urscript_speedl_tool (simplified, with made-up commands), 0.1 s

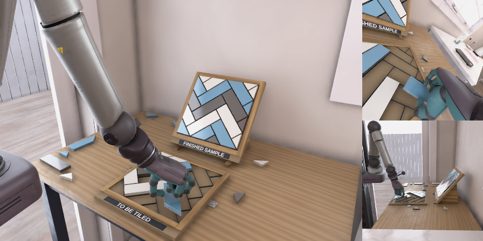R -24 456 567, 0 100 1, 99 0 10, 21, tips 17 21 107, 17 70 108, 7 45 63, -10 42 56, -22 42 51. Base. Camera 501, 0 40 92, 100 0 0

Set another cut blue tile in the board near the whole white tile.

speedl(in_tool([0.009, -0.014, 0.009, -0.02, -0.03, -0.08]), a=5)
rq_move(240)
set_thumb([0.000, 0.000, 0.000])
set_index([0.000, 0.000, 0.000])
set_middle([0.000, 0.000, 0.000])
set_ring([0.000, 0.000, 0.000])
set_little([0.000, 0.000, 0.000])
set_base([0.000, 0.000, 0.00])
